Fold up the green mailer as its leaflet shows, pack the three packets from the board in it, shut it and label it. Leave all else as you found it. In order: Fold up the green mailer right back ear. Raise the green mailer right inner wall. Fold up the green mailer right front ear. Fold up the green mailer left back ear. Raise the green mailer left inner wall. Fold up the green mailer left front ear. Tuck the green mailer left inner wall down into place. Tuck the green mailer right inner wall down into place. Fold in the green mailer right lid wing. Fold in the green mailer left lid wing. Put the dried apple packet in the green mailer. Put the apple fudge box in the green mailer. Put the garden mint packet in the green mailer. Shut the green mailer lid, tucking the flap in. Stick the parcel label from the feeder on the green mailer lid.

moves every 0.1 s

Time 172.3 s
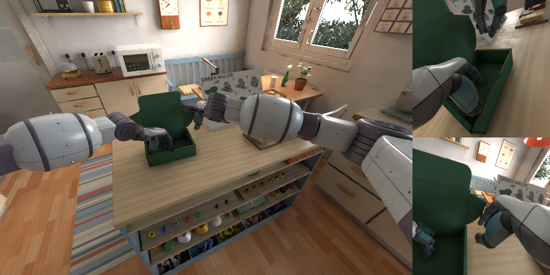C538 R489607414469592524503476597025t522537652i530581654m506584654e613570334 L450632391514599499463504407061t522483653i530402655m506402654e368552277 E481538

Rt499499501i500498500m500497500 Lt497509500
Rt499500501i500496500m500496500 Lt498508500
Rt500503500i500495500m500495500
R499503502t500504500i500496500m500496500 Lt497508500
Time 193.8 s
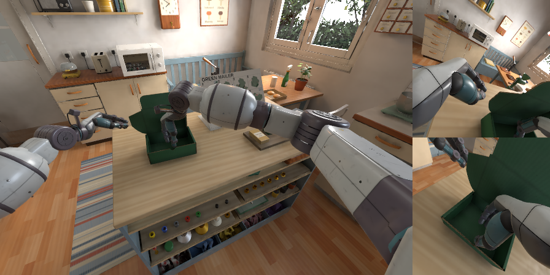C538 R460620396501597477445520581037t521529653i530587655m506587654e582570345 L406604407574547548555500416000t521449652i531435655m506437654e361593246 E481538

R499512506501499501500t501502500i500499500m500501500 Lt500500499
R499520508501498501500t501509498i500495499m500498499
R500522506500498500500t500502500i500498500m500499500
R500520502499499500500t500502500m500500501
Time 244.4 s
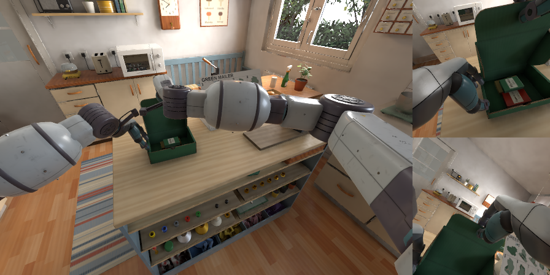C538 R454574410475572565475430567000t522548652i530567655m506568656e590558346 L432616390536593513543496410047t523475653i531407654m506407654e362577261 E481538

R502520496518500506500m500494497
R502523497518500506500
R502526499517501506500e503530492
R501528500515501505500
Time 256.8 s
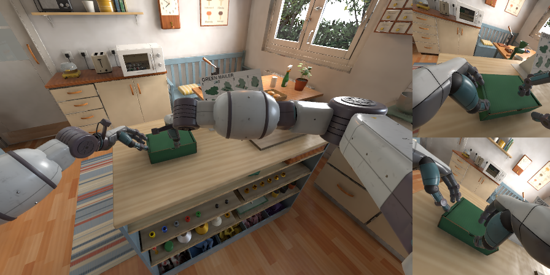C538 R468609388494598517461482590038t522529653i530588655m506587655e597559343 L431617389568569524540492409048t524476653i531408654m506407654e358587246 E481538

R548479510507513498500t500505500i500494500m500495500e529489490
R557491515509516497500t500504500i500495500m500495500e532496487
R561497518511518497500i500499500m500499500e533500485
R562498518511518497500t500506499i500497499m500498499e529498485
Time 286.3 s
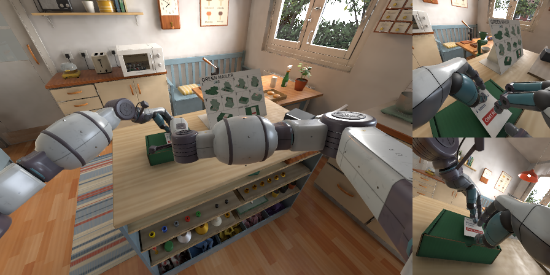C538 R468611390480586547493451587022t521534653i530577655m506577654e596568342 L460614411559581497491503400009t522457654i530427655m506429653e382582282 E481538

R501502496t500503500 Lm499492504
R502501497499500499500t500503500 Lm499491505
R500501499499500500500t500503500
R499501501499500500500 Lm499490505
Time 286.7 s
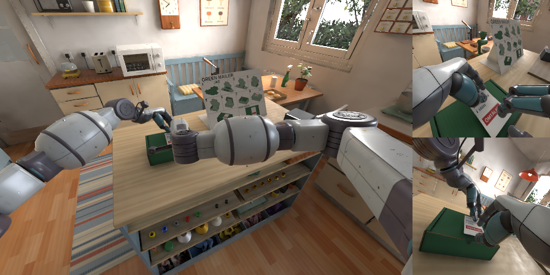C538 R468611388481587545493453588019t521538653i530577655m506577654e597568342 L460614411559581496491502400009t522457654i530427655m506429654e382582281 E481538

Lm499490505
Lm499489505
hold
Lm499488505
hold
R499503503 Lm498487505
R499503504
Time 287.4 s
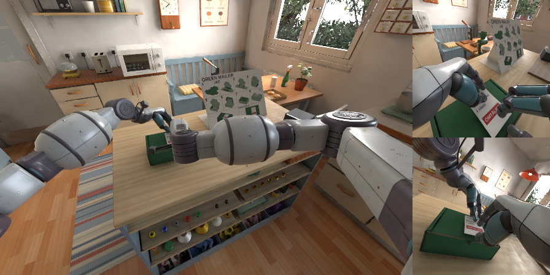C538 R468611388481587545492453588018t521539653i530577655m506577654e597568342 L460614411559581496491502400010t522457654i530427655m506428654e382582281 E481538

hold
hold
Lm498487506
R500500502 L498508501
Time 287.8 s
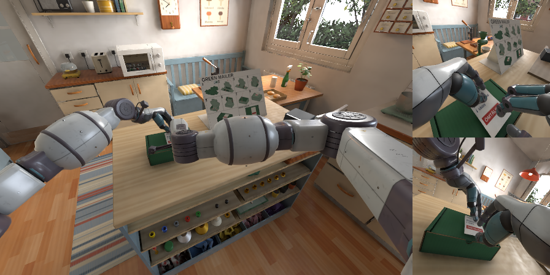C538 R468612388481587545492453588018t521539653i530577655m506577654e597568342 L460614411559581496491502400010t522457654i530427655m506428654e382582281 E481538

R501497502e501494501 L496497500
R501494501 L492490498500497499500t500502500i500499500m499485506
R501491501 L488490494504490497500t500505500i500495500m499484503
R501492500499499499500 L486495489507483495500t500508500i500492500m501496497
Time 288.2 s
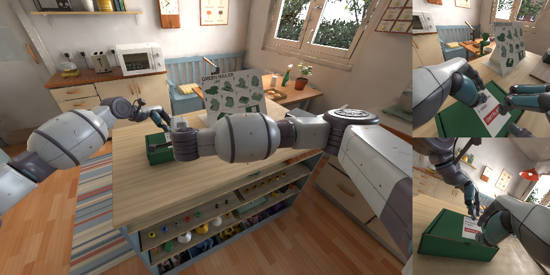C538 R469609387481587545493453588018t521539653i530577655m506577654e598566341 L458610409560580501497504400020t522459654i530425655m504413660e378581277 E481538

R500495501496496496500 L485498485509480493500t500510500i500490500m501499496
R498501504493492493500 L486499485509480493500t500508500i500492500m501503496
R498504508492491492500 L485501487509481493500
R498506509491491492500e502485502 L483503489508483494500
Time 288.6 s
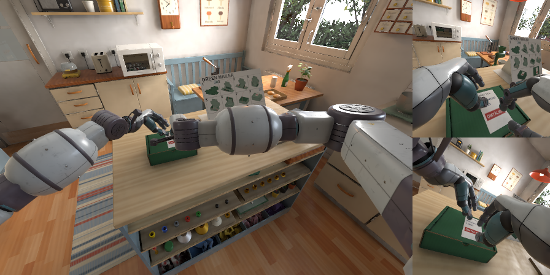C538 R469609389485592537481461590018t521539653i530577655m506577654e599562342 L452609405562573528525515404035t521469654i530415655m505414655e370589264 E481538

R498506508491490492500e499484503 L476507488505490496500e489516472
R496504510490491492500e496484504 L473508489
R493502516487495493500e487485507 L478512493
R490500523484498494500e479485509 L489516496
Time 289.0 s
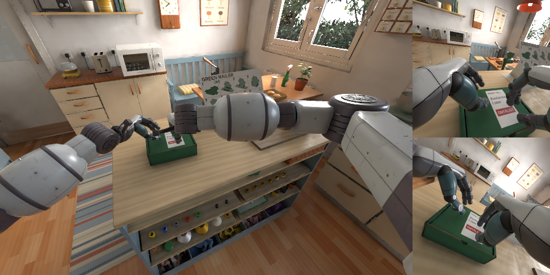C538 R467611393492597521467477592018t521539653i530577655m506577654e596556344 L443612401562569537534519408035t521469654i530414655m505414654e366593255 E481538

R489500528482500494500e473486510 L496515500
R489501529483500494500e469489510 L499511501
R489504528484500495500e466493510 L500511500
R489507527486500496500e468496508 L500513500
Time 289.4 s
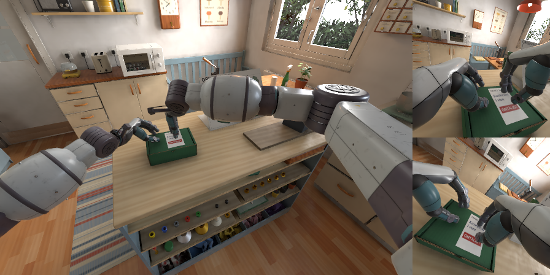C538 R463612403501600497466503594018t521539653i530577655m506577654e584551348 L441615401562569537534520408034t522469653i530414655m506415654e365594254 E481538

R491510522491500497500 L500513500
R494513515495500498500
R498514507 L501513501t498502500m499500502
R501511504 Lm498500502
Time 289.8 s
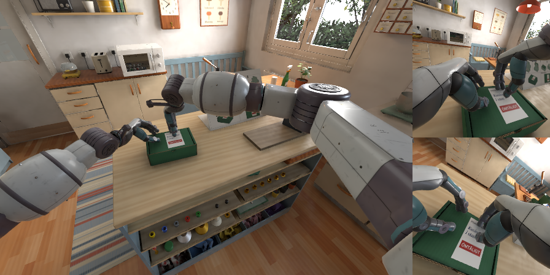C538 R460615409504599488467513593017t521539653i530576654m506577654e576552350 L441615401562569538533520408034t523468653i530414655m507414654e366594254 E481538

Lt497503500
R502509499
R504509492i500503501 Lt497503500
R507509485i499503501 Lt497503500m498500502
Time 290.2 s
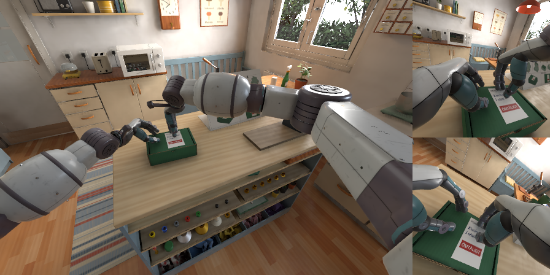C538 R461615409503599489467511594018t521539653i530577654m506577654e577553350 L441615401562569538534521408035t523469653i530414655m507414654e366595254 E481538

R509510480
R509510479 Lt496503500m497500502
R509510479e514499497
R509510480
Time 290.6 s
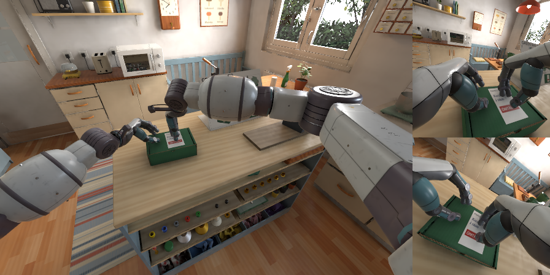C538 R463615402502599490467510594020t521539653i529581655m506577654e583553349 L441615402562569538534521408035t522470653i530414655m506414654e365595254 E481538

R509511478i500493499 L500514502m498499502
R509513477i500485497
R509513475i500475496
R505510480i500487497
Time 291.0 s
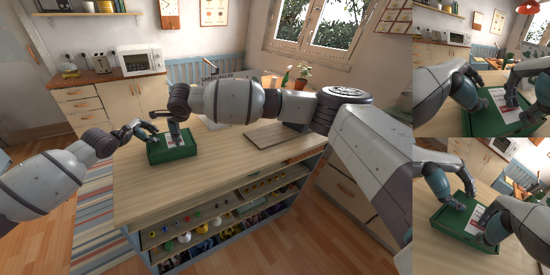C538 R467616393502600490467510594019t521539653i529579655m506577654e588553347 L441615402562569538533521408035t521470653i530414655m506415655e365595254 E481538

R498508486
R490506492
R486505496i501501500m500501501e487498504
R486505501i501503501m499502502e487497504
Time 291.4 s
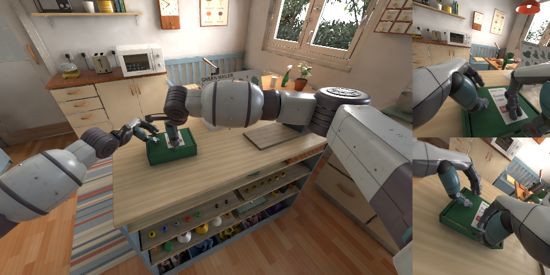C538 R465616387503599489467512594013t521539653i529570653m506575653e586553348 L441615401562569538534521408036t521470653i530414655m506415655e365595254 E481538

R487504509i500505502m499504503 Lm498498502
R489504517i500507502 Lm498498501
R491505522i500508502m500506503
R492505523i500508502 Lt498502501
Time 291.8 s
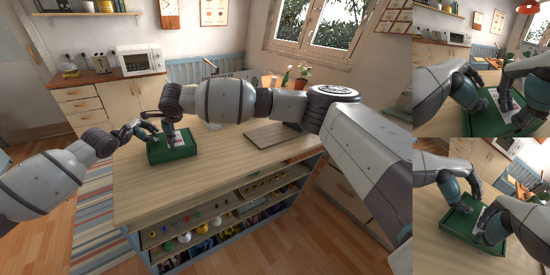C538 R460616392504599488466512593014t521539653i530571653m506574653e581553349 L441614401562569538534521408035t521470653i530414655m505414655e365595254 E481538

R492505523i500509503m500507503 Lt498502501m499499501
R492506524i500509503
R492507524i500509502m500507502e488499502
R493507524i500509502m500506502 Lm499500501
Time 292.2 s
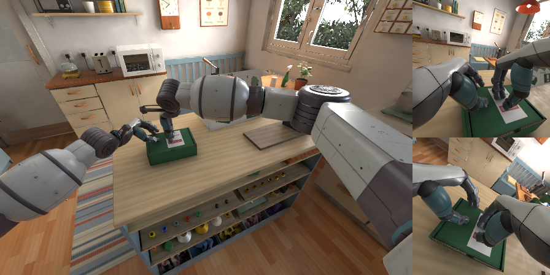C538 R457615400504599488466513593016t521539653i530574654m506576654e576553350 L441615401562569538533520408035t521469653i530414655m506413655e365594254 E481538

R493507524i500510502 Lt498504500
R493508521i500509502
R496508515 Lm498501501
Ri501510503
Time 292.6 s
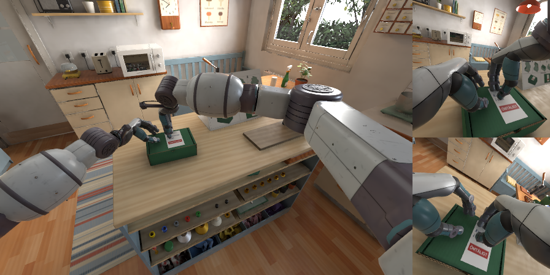C538 R455615407504599488466513593017t521539653i530575654m506577654e571553351 L441615401562569538533520408035t521469653i530414655m506413655e365594254 E481538

hold
Rm499505502 Lt498504501
R501504502t500497500i500513502m499507502
R502488501t500494500i500518502m499511501 Lm499501501
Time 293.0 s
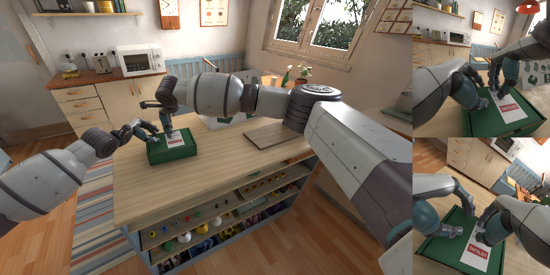C538 R455615407503599488466512593020t521538653i530578655m506580655e572552351 L441615402562569538533521408035t521469653i530414655m506414655e365594254 E481538

R509473498500500500500t500491500i500521501m500515501e513484499 L500509502t498507501i500498500m499498501
R525466491503501503500t500489500i500511499m500510499e535483495 L499495501t498511500i500494500m498494501
R544471483505501506500t500489500i500503498e559489488 L496479497497499501500t498515500i500491500m498488501
R556478478507501507500t500488500i500501499m500505499e571496481 L493465487498499503500t499516499i500490500m499485500
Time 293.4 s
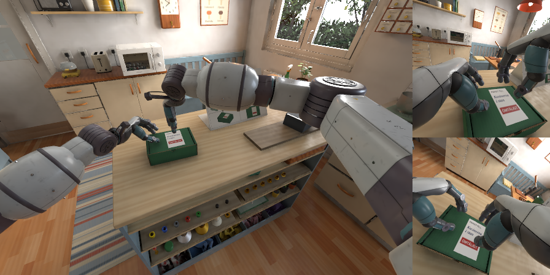C538 R465603403500600492467507594048t521526653i530597655m505594655e586547347 L441611400562570536534518408051t520479654i530408655m504408656e365592253 E481538

R560479476507501508500t500489500i500504499m501507499e573498475 L489461475498499505500t501509499i500489500m501489499
R559483475507501508500t500488500i500508500m501509499e572500470 L483471461497499507500t502506500i500489500m502491499
R558484476506500508500t500489500i500510500m500510500e572500464 L479479454496499509500t501506500i500489500m501491499
R558485476506500508500t500489500i500511500m500511500e570500459 L477483451496499510500t501509500i500489500m501490500
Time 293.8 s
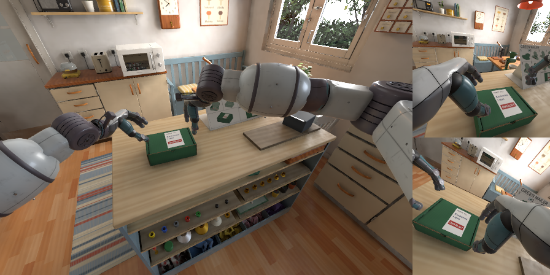C538 R487595394488599503468493594071t521512653i530604655m506604654e615547336 L434599387554576536534519408076t521490653i530394655m506394654e355583245 E481538

R559484476506501508500t500489500i500511500m500511500e568498454 L478482451496499510500t500510500i500489500m500490500
R560485476506501507500t500489500i500511500m500511500e564498450 L479484450495499510500t500511500i500490500m500490500
R552484479506501506500t500488500i500510500m500511500e554497452 L479481450496499510500t500511500i500490500m500489500
R531492487503500504500t500489500i499508500m500511500 L478482450496499510500t500511500m500489500
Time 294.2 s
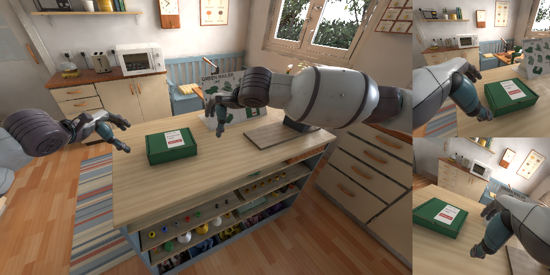C538 R510588386478597513470480594100t521498653i530619655m506618655e640546317 L425591367542584533534520408103t521504653i530380655m506381655e346574230 E481538

R510500495t501490499i499506500m500510499 L480485456496499509500t500510499i500493500m500489500
Ri500504500m500506500 L487493475i500493499
R498502502i500504499m500503500 L494500493497500502500
Rt500499500 L500502501
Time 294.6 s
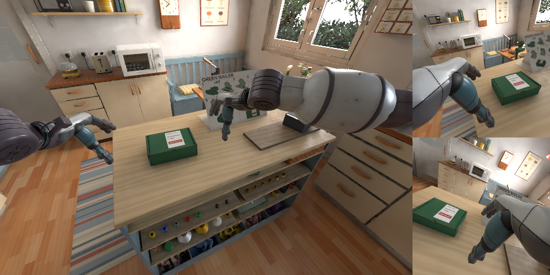C538 R513588385477596513470480593118t522488652i530626654m506628654e644546314 L419588355535588531534519408119t521513652i530371654m506370655e343568221 E481538

Ri500502500
hold
hold
R499500499 L499501499
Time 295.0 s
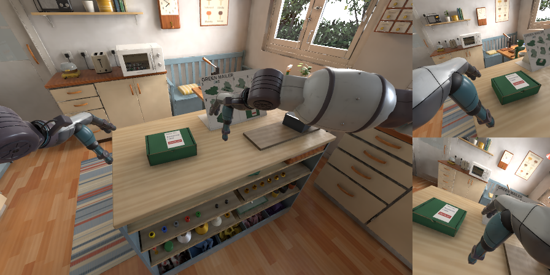C538 R513588385477596513470480593119t521488652i530628654m506628654e643546314 L419587355534589530533519408119t521514652i530372654m506370655e342568221 E481538

R500500498 L499501499
hold
hold
hold
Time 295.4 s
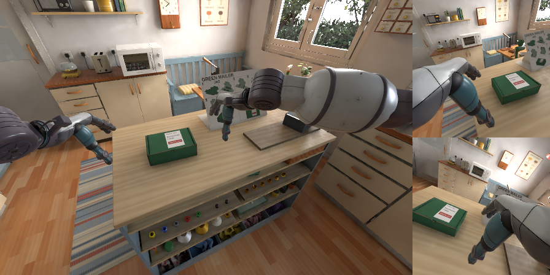C538 R513588384477596513470480593119t521488652i530628654m506628654e644546314 L419587354535589530533518407119t521514652i530372654m506370655e342567221 E481538

hold
hold
hold
R500500500
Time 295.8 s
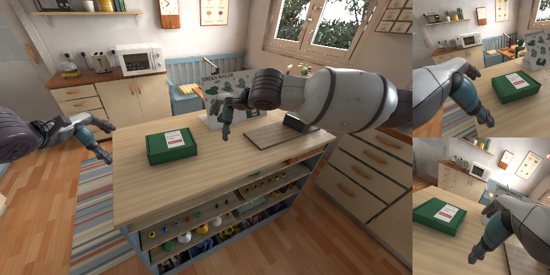C538 R513588384477596513470480593119t521488652i530628654m506628654e644546313 L419587354535589530533518407119t521514652i530372654m506370655e343568221 E481538

hold
hold
hold
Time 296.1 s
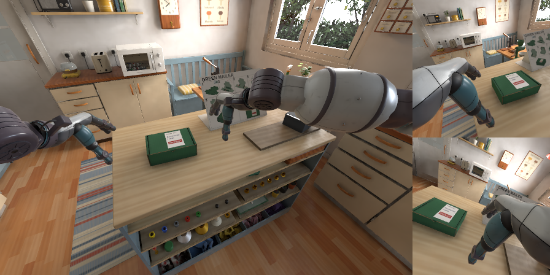C538 R513588384477596513470480593119t521488652i530628654m506628654e644546314 L419587354535589530533518407119t521514652i530372654m506370655e343568221 E481538

hold
hold
hold
hold
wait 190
done
